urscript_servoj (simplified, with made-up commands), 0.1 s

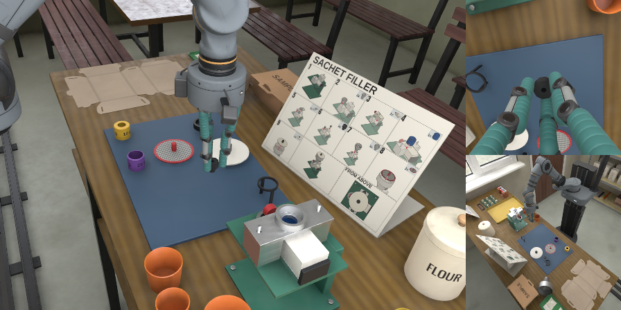R joints 35 -32 36 109 -10 41 -131, 548 -109 193, 0 1 -100, -89 -45 -1, 23. Torso joints 927. Base. Camera 206 -679 710, 45 66 -60, 85 -52 7
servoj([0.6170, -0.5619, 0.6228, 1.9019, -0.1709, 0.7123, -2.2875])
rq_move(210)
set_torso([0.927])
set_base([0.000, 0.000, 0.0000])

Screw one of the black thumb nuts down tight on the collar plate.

servoj([0.6758, -0.5127, 0.5794, 1.8487, -0.2168, 0.8321, -2.4362])
rq_move(252)
set_base([0.000, 0.000, 0.0003])
